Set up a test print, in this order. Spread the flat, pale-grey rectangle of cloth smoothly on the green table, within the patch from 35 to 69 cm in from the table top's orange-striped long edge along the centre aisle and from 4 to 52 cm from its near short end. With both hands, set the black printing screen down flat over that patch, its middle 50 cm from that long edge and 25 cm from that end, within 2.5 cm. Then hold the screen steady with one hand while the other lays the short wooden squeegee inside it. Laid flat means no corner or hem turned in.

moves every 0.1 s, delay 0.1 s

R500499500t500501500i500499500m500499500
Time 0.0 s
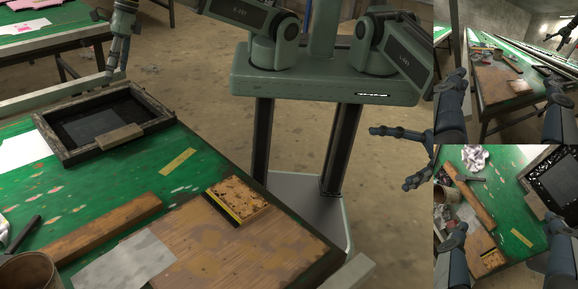C538 R431614469473592471492528596126t500425646i512574647m488574647e467568498 L591632403402510481480481596126t500575645i512426647m488426647e645622439

R500501496t500512500i500488500m500488500
R499504490501500499500
R499510478t500510499i500490499m500490499
R498516465502500498500t500507499i500490499m500490499
R498522452503500497500t500506500i500489500m500489500
R498528441504499497500t500506500i500488500m500488500
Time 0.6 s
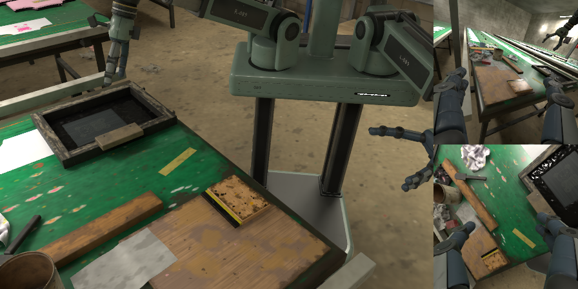C538 R431617464474593472493527596103t500439645i512559647m488559647e466570492 L591632403402510481480481596126t500575645i512426647m488426647e645622439

R501532435505499497500t500506500i500488500m500488500
R504535432505499497500t500507500i500488500m500488500
R508537432505499498500t500508500i500488500m500488500
R512538432504499498500t500509500i500488500m500488500
R515539434504498499500t500509500i500494500m500494500
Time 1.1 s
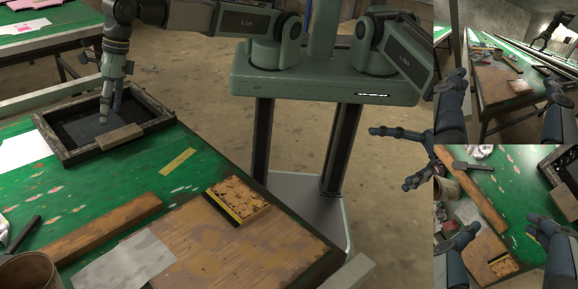C538 R432631436478595479493519598072t500450646i512539647m488539647e463580462 L591632403402510481479481596126t500575645i512426647m488426647e645622439

R519540436504498499500t500509500i500495500m500495500
R521541437504498500500t500509500i500496500m500496500
R524542439504498500500t500507500i500499500m500499500
R527542440504498500500t500508499i500492499m500492499
R530543442504498500500t500505500i500498500m500498500
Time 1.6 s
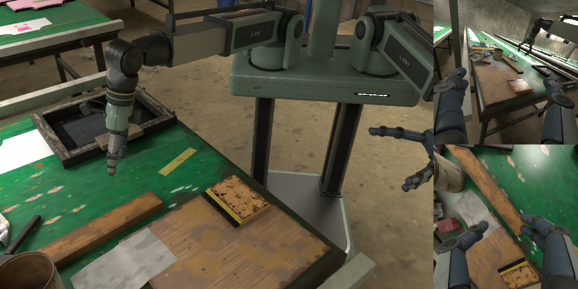C538 R440648410480597485490513599053t500463646i512532647m488532647e468594437 L591632403402510481479481596126t500575645i512426647m488426647e645622439

R531541447504498501500t500505499i500496499m500496499
R529537453503498501500t500502500i500502500m500502500
R524530463503498501500
R518522473
R512514483
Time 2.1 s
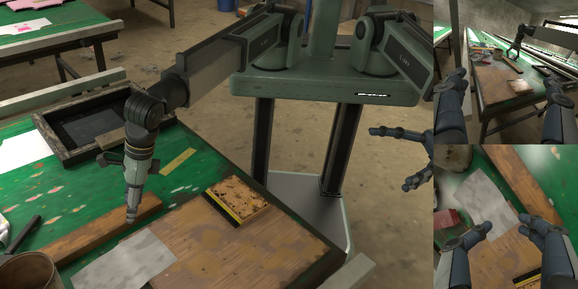C538 R451663392479597489488508599045t500468645i512530646m488530646e476604420 L591632403402510481479481596126t500575645i512426647m488426647e645622439

hold
hold
hold
hold
hold
hold
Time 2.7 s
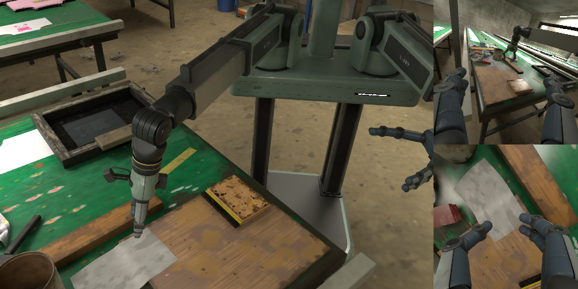C538 R454667388479597490487507599046t500468645i512531646m488531646e478607416 L591632403402510481479481596126t500575645i512426647m488426647e645622439

R500498500
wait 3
R500501501501500499500
R501505501502500498500
R502512501504500496500
R503518501505500494500
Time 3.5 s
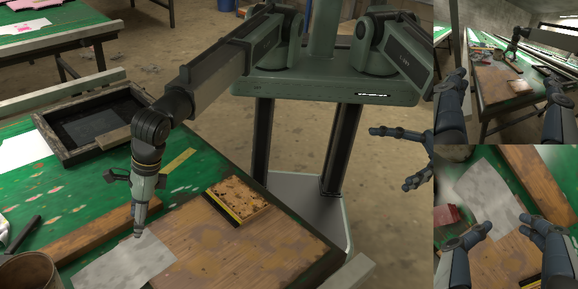C538 R454667388480598491487506599046t500468645i512531646m488531646e478607416 L591632403402510481480481596126t500575645i512426647m488426647e645622439

R504523502506500493500
R504526502507500492500
R504525502506500493500
R503524501505500494500
R502520501503500496500
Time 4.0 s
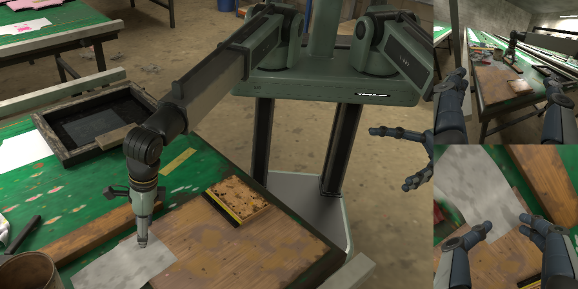C538 R456677389490599500488499599046t500468645i512531646m488531646e474614411 L591632403402510481479481596126t500575645i512426647m488426647e645622439

R501515501502500498500
R500510501501500499500
R500506500
hold
hold
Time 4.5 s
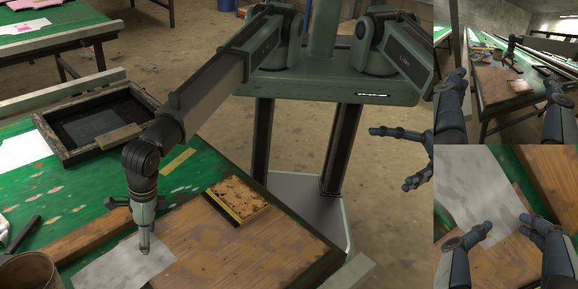C538 R456683389492600502487497599046t500468645i512531646m488531646e472620409 L591632403402510481479481596126t500575645i512426647m488426647e645622439

hold
R500500500
R500502500
R500504501
R501505501
R501506501
R501507500
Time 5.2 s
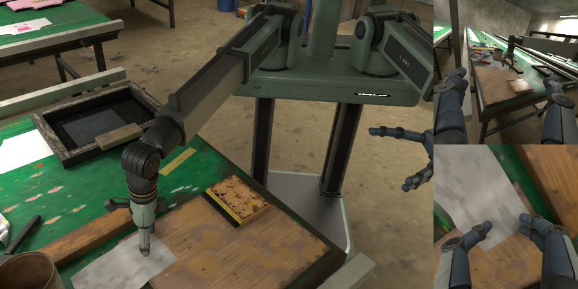C538 R456684389492600502487497599046t500468645i512531646m488531646e472621410 L591632403402510481480481596126t500575645i512426647m488426647e645622439

R500507500
R500507500
R500499500
Rt500499501
Rm500500501
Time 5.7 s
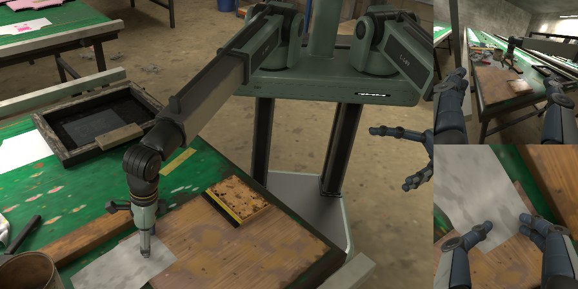C538 R456685389492600502487498599045t500469645i512531646m488531646e472622410 L591632403402510481480481596126t500575645i512426647m488426647e645622439

Rt500499501
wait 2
Rt500505500i500496500m500494499
R500501500m500494500
Rt500506500i500496501
R500502501t500506500i500496500m500495500
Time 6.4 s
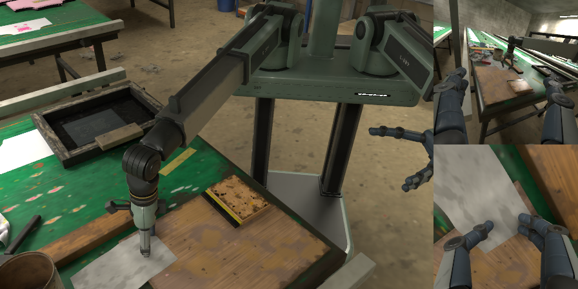C538 R456685389492600502487497599039t500471646i512528646m488527647e472622409 L591632403402510481480481596126t500575645i512426647m488426647e645622439

Rt500506500i500495500m500495500
Rt500505500i500495500m500495500
Rt500505500i500495500m500495500
Rt500505500i500495500m500495500
R500503500t500505500i500495500m500495500
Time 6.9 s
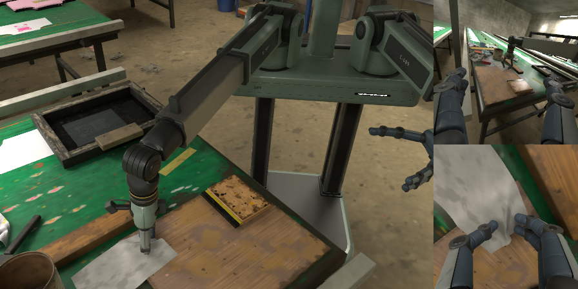C538 R456685389492600502487497599024t500480646i512521647m488520647e472622410 L591632403402510481480481596126t500575645i512426647m488426647e645622439

Rt500505500i500495500m500495500
R500502500t500505500i500495500m500495500
Rt500505500i500495500m500495500
Rt500504500i500495500m500495500
Rt500504500i500495500m500496500
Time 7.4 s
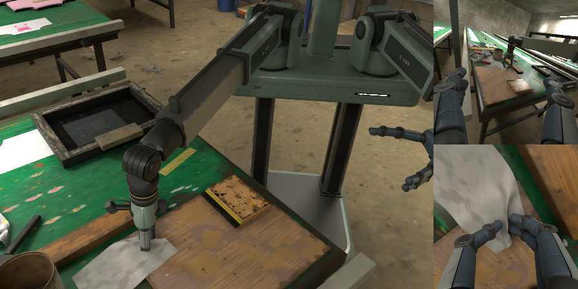C538 R456685389492600502487497599011t500486645i512515647m488514646e472622409 L591632403402510481480481596126t500575645i512426647m488426647e645622439

R500503501t500504500i500495500m500496500
Rt500504500i500495500m500496500
R500502501t500504501i500495500m500496501
Rt500504501i500495500
Rt500501500i500494499m500496500
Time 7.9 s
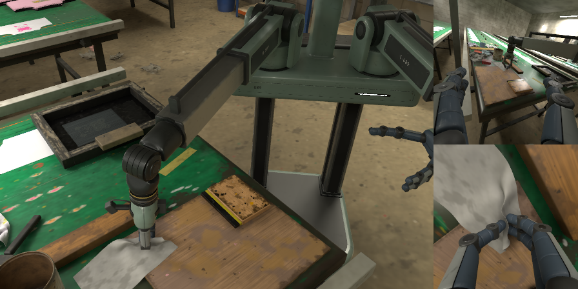C538 R456685389492600502487497599000t500492645i512508647m488508646e472622410 L591632403402510481480481596126t500575645i512426647m488426647e645622439

Rt500500499i500493499m500494500
Ri500492499
Rt500506498i500495498m500497499
R500503499t500512496i500493496m500495497
Rt500517493i500489494m500491495
Rt500517493i500488494
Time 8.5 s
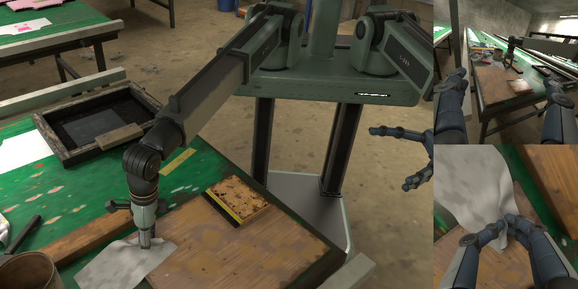C538 R456685389492600502487497599000t500491646i512507648m488507647e472622409 L591632403402510481480481596126t500575645i512426647m488426647e645622439

R500502500
hold
hold
hold
R500503501
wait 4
R500502500
hold
hold
hold
R500498502
R499496504
R499490507499500501500
R498484510498500501500m500489495
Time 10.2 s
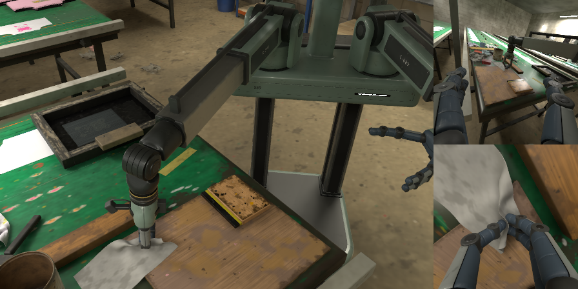C538 R456685389492600502487497599000t500492646i512507648m488507647e472621410 L591632403402510481480481596126t500575645i512426647m488426647e645622439

R498477514497501501500
R496474518496502501500
R491475522495504501500
R485478525494507501500t500514493i500487494
R476484529492511501500
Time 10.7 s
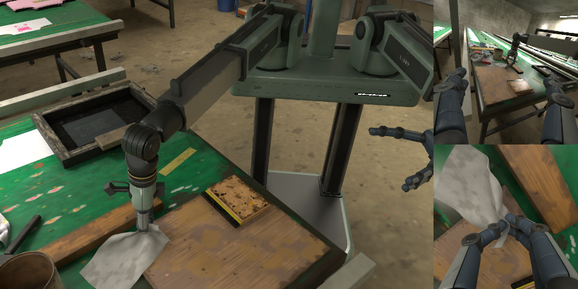C538 R455677395491600498489501599000t500494646i512507648m488506647e472615418 L591632403402510481480481596126t500575645i512426647m488426647e645622439

R469489533491514501500
R463494535491514501500
R459497535492512502500
R456499534494509503500
R454501533495506504500
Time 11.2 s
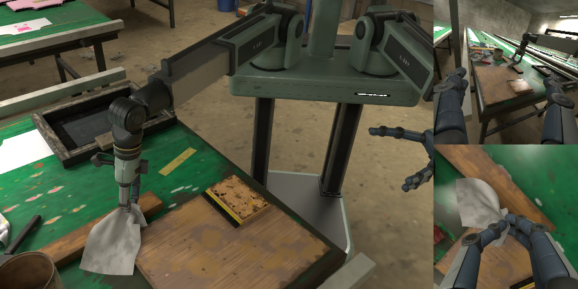C538 R440673408488598487507514599000t500494646i512507648m488506647e461612437 L591632403402510481480481596126t500575645i512426647m488426647e645622439

R454502533497503504500
R455503534498501504500
R458504536500500504500
R463505538
R472505541503500501500
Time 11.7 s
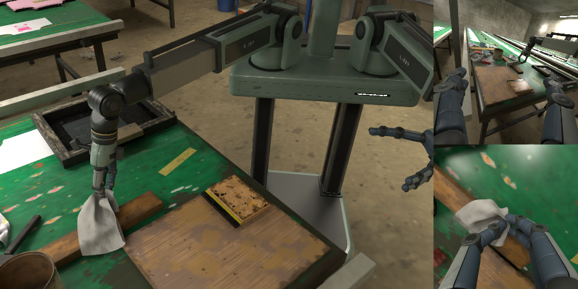C538 R423674420483597484510518598000t500494646i512507648m488506647e451613448 L591632403402510481480481596126t500575645i512426647m488426647e645622439

R481506543504501499500
R493506544505501497500
R504506543505501496500
R514506541505500495500
R520505539506500494500
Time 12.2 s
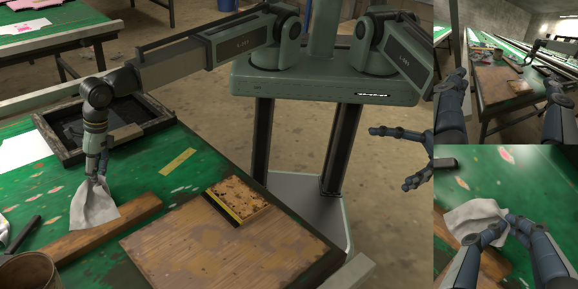C538 R416676437485598489511513599000t500494646i512507648m488506647e445615460 L591632403402510481480481596126t500575645i512426647m488426647e645622439

R523505537506500493500
R523504535506500493500
R523504532505500493500
R522505530505500494500
R520506526504500494500
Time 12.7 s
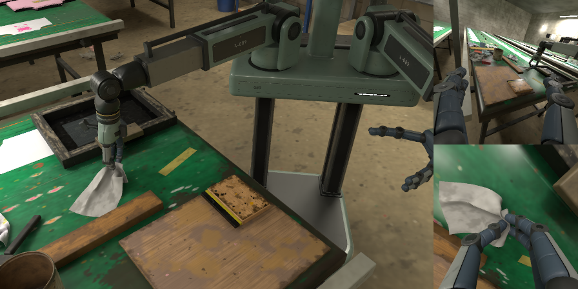C538 R424679453493600496512505599000t500494646i512507648m488506647e448616470 L591632403402510481480481596126t500575645i512426647m488426647e645622439

R517507523504500495500
R513508517503500496500
R510509512502500497500
R505510505
R502511499501500499500
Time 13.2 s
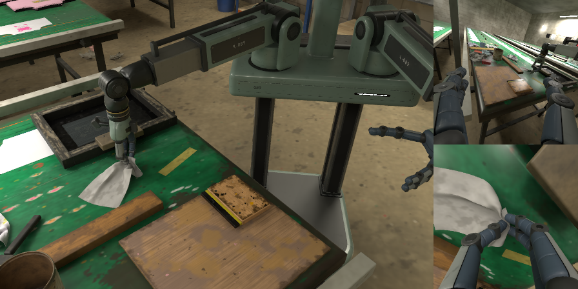C538 R431682462500600501512499599000t500494646i512507648m488506647e451618475 L591632403402510481480481596126t500575645i512426647m488426647e645622439

R500510493
R500509490
R499508490
R499507491
R499506493
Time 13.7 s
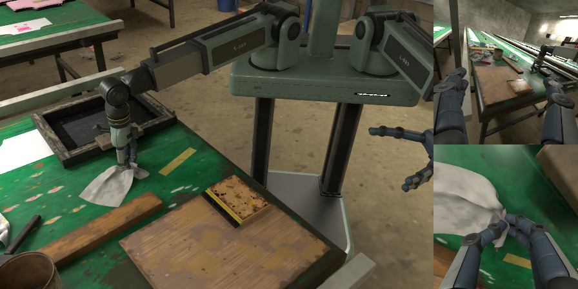C538 R431686460500600502512498599000t500494646i512507648m488506647e451622473 L591632403402510481479481596126t500575645i512426647m488426647e645622439

R500505494
R500504496
R500505497
hold
hold
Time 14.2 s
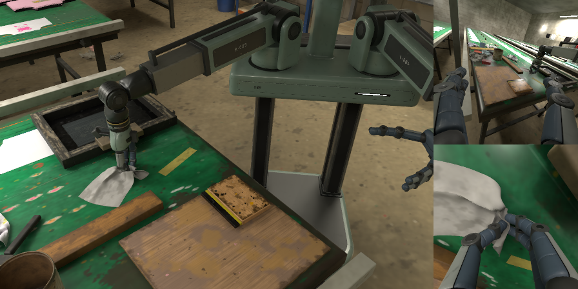C538 R431687458500600502512498599000t500494646i512507647m488506647e451623471 L591632403402510481480481596126t500575645i512426647m488426647e645622439

R500503498
R500501499
R500497500
R501493501
R501488504
R501485507
R502484511499499500500
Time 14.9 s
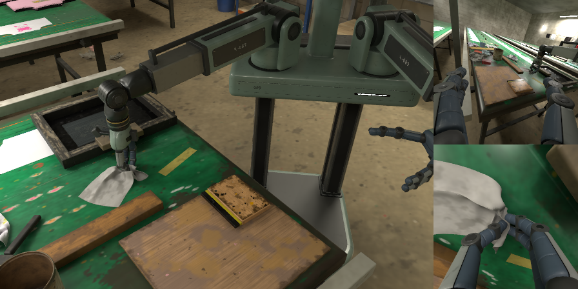C538 R431685458500600502512498599000t500494646i512507647m488506647e451621472 L591632403402510481479481596126t500575645i512426647m488426647e645622439

R502484513
R502486513
R502488512
R502491509
R502493507
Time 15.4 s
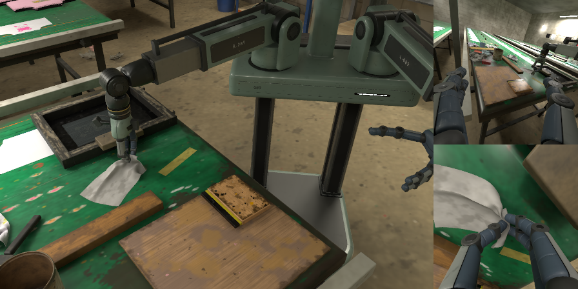C538 R432680463500600501511499599000t500494646i512507647m488506647e452617476 L591632403402510481480481596126t500575645i512426647m488426647e645622439

hold
hold
hold
R500499500
hold
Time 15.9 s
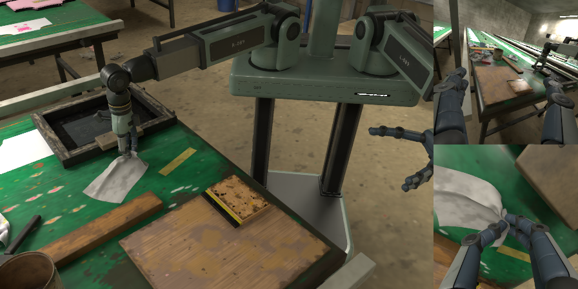C538 R432679465500600501511499599000t500494646i512507647m488506647e452616478 L591632403402510481480481596126t500575645i512426647m488426647e645622439

hold
hold
hold
hold
R500501499501501500500
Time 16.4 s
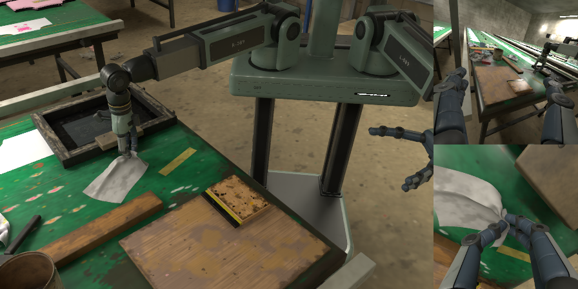C538 R432679465500600501511499599000t500494646i512507647m488506647e452616478 L591632403402510481480481596126t500575645i512426647m488426647e645622439

R500504497
R500507494
R499508490
R498509488
R498509486
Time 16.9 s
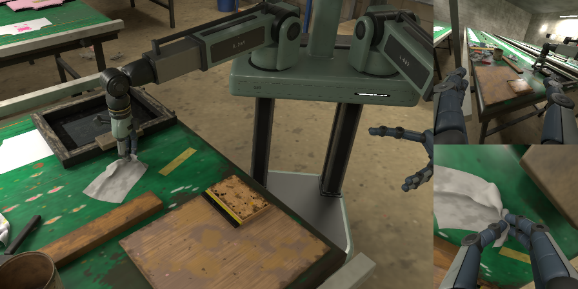C538 R432681463500600502512498599000t500494646i512507647m488506647e452617476 L591632403402510481479481596126t500575645i512426647m488426647e645622439

R499509486
R499509486
R499508487
R498508488
R499508490
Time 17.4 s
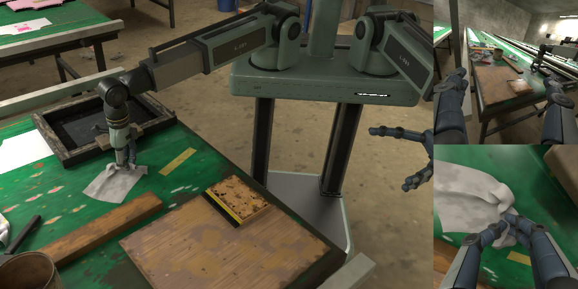C538 R431685457500600502512498599000t500494646i512507647m488506647e451621471 L591632403402510481479481596126t500575645i512426647m488426647e645622439

R499508492
R500506495
R500504497
hold
hold
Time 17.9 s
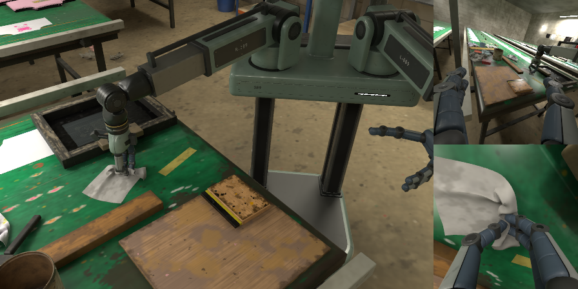C538 R431687455500600502512498599000t500494646i512507647m488506647e450623468 L591632403402510481480481596126t500575645i512426647m488426647e645622439

hold
R500501500
R501500501
R504498504
R507497508
R512497513
R516498517
R518499519
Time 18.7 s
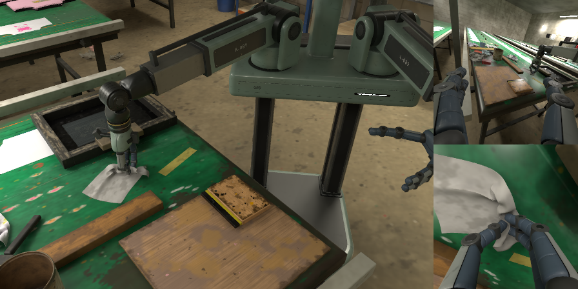C538 R433687457500600502512498599000t500494646i512506647m488506647e452622471 L591632403402510481479481596126t500575645i512426647m488426647e645622439

R519500519
R520500518
R520501517
R520501516
R518501515
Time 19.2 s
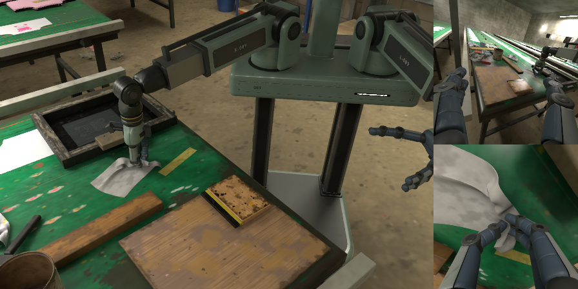C538 R441687465500600502512498599000t500494646i512506647m488506647e461622479 L591632403402510481480481596126t500575645i512426647m488426647e645622439

R515502512
R512503509
R508503506
R505504504
hold
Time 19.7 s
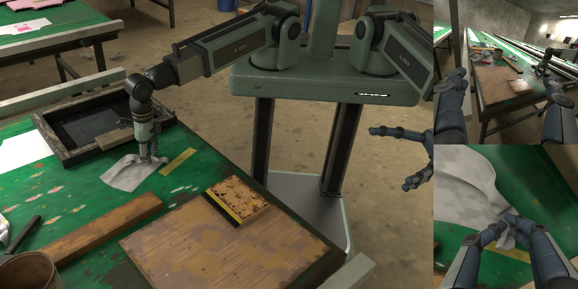C538 R446687469500600502512498599000t500494646i512506647m488506646e466622483 L591632403402510481480481596126t500575645i512426647m488426647e645622439

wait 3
R501502500
R501501500t500508495i500494496m500495497
R501499500500500499500t500492499i500508499m500509500
R501498501t500478500i500522500m500522500
R500497500t500475501i500525501m500525501
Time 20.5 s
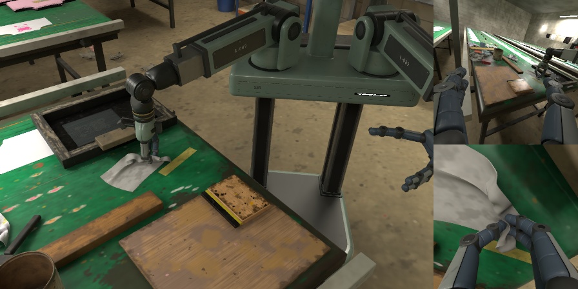C538 R446687469500600502512498599009t500486645i512512646m488513646e466622483 L591632403402510481480481596126t500575645i512426647m488426647e645622439

R500497500m500522501
Rm500510500
R500498500m500503500
R500497500m500499500
R500495501
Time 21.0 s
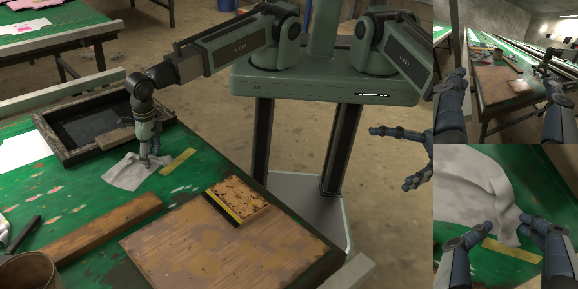C538 R446687469501600502512498599046t500468646i512531647m488532647e466622483 L591632403402510481480481596126t500575645i512426647m488426647e645622439

R500491502
R501487504
R501484505
R501483505
R501484505
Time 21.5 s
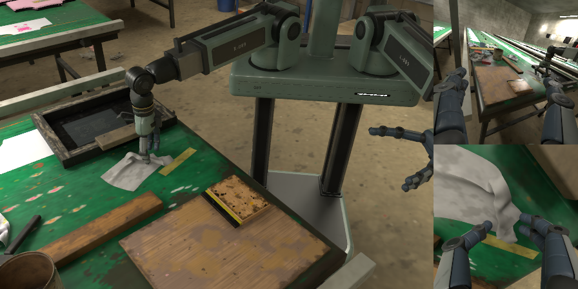C538 R446682471501600502512498599046t500468646i512531647m488531647e466618485 L591632403402510481480481596126t500575645i512426647m488426647e645622439

R500487504
hold
R500496501
hold
hold
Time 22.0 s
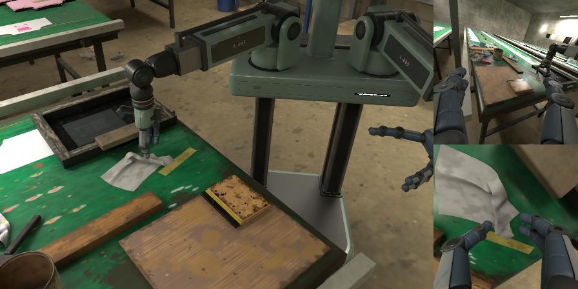C538 R446679472501600502512498599046t500468646i512531647m488531647e466616485 L591632403402510481480481596126t500575645i512426647m488426647e645622439

hold
hold
R501499499
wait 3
R500502497500498500500t500499500m500501500
R500504495500495500500
R500508491500490500500
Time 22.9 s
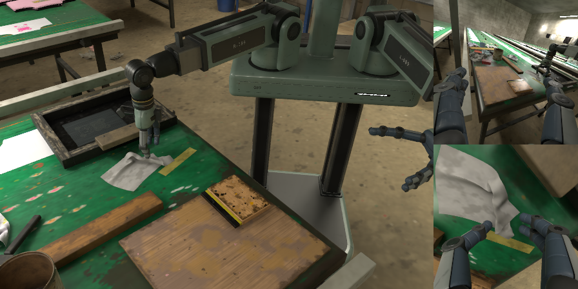C538 R447679471501600502511498599047t500468646i512531647m488531647e466616485 L591632403402510481480481596126t500575645i512426647m488426647e645622439

R500510488500486500500
R500513488500486500500
R500515490500489500500
R500514494
R500513497
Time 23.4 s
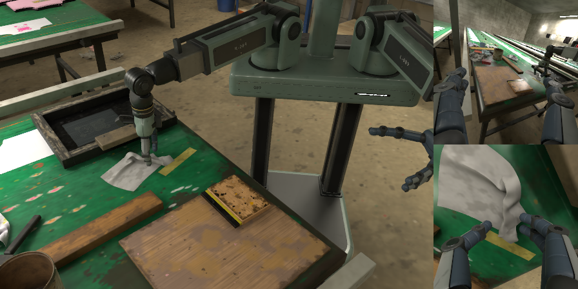C538 R447684467500600502494498600047t500467646i512531647m488532647e466620481 L591632403402510481479481596126t500575645i512426647m488426647e645622439

R500510499
R500509500
R500506500
R500504500
hold
